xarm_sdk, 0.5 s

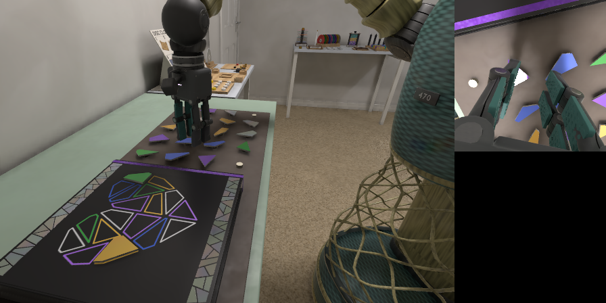R 744 -39 867, 1 1 -100, 66 -75 0, 37. Camera 743 477 1110, -13 -86 -50, -99 15 0
arm.set_servo_cartesian([743.8, -39.1, 867.5, -179.9, -0.6, 41.0])
arm.set_gripper_position(284)

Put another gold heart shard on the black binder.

arm.set_servo_cartesian([679.0, -155.6, 852.9, -180.1, -0.2, 52.1])
